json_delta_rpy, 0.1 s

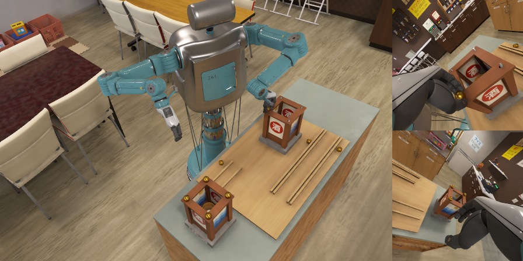R 400 -361 1156, 0 0 -100, 100 0 0, 46, tips 15 16 124, 21 77 125, 5 77 125. L 385 139 1054, 0 0 -100, 42 -91 0, 17, tips 16 -30 124, 23 -62 125, 6 -63 125. Base. Camera 1279 -565 2101, -65 22 -73, 42 90 -10

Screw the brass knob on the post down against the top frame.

{"left": {"position": {"x": 0.1, "y": -0.1, "z": -0.5}, "rotation": {"roll": 0.1, "pitch": 0.0, "yaw": 0.4}, "grip": 0.02, "thumb": {"thumb_x": 0.7, "thumb_y": 6.3, "thumb_z": 1.3}, "index": {"index_x": 0.9, "index_y": -2.9, "index_z": 0.5}, "middle": {"middle_x": 0.1, "middle_y": -4.0, "middle_z": 0.5}}}
